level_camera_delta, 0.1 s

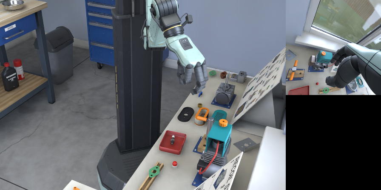R 155 562 961, 0 100 0, 56 0 -83, 50, tips 19 22 149, 30 90 150, 8 91 150, -13 48 80. Camera 887, 0 53 85, 100 0 0

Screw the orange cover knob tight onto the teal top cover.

done
